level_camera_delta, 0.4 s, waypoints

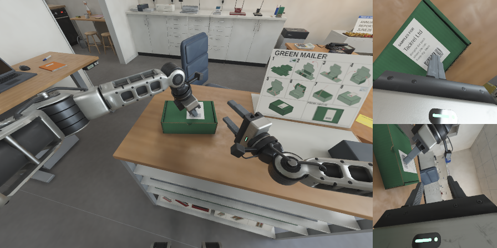R 139 288 321, -41 0 91, 0 -100 0, 60. L 35 381 419, 37 91 19, 46 0 -89, 0. Base. Head 0 47. Camera 1327, 0 73 68, 100 0 0

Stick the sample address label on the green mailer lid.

R500500500500500500500 L457456494499500500515 E500500
